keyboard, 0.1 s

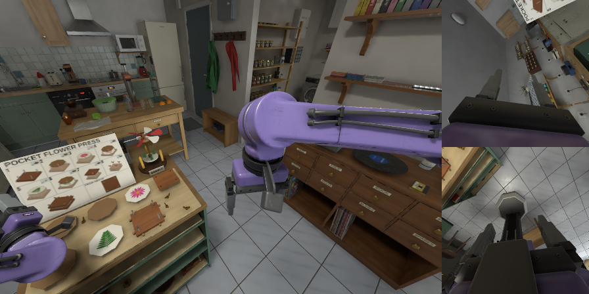R 73 310 215, 0 100 0, 99 0 14, 94. L -577 352 226, -88 -20 44, -44 67 -60, 56. Camera 1537, 0 57 82, 100 0 0

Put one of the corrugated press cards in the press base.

L> a2 f21 s6 i2 e2 l3 x3
